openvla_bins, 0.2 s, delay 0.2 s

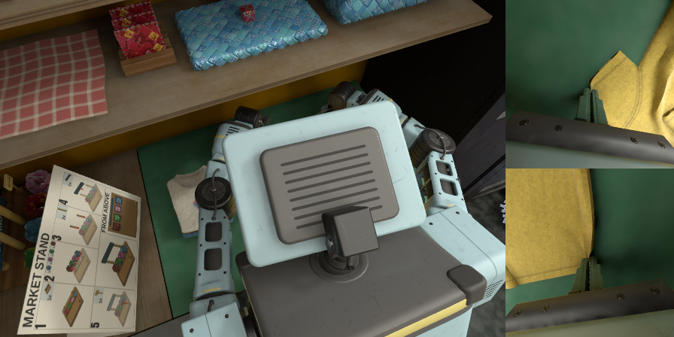R 297 -128 1192, 5 51 86, -56 -70 45, 3. L -7 -46 1157, 4 52 85, 55 70 -46, 2. Base. Camera 980, -4 -52 -86

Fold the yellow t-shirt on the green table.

126 124 124 135 124 130 12 126 123 124 135 123 130 3 128 128 128
